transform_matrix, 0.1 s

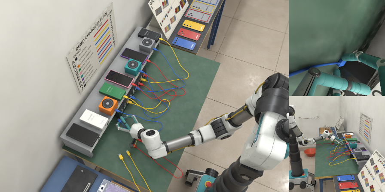R 676 -25 3, 78 -29 -55, 51 -20 84, 48, tips 0 53 154, 17 8 199, -18 10 199. Base. Camera 223 572 1385, 25 -49 -83, -90 -44 -1
matrix: 0.351 0.511 0.785 0.676 0.936 -0.196 -0.292 -0.025 0.005 0.837 -0.547 0.003; gripper: 0.048; thumb: 0.000 0.053 0.154; index: 0.017 0.008 0.199; middle: -0.018 0.010 0.199
base: 0.000 0.000 0.000

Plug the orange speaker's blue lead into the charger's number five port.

matrix: 0.351 0.511 0.784 0.676 0.936 -0.196 -0.291 -0.025 0.005 0.837 -0.548 0.003; gripper: 0.041; index: 0.009 0.005 0.199; middle: -0.010 0.006 0.199
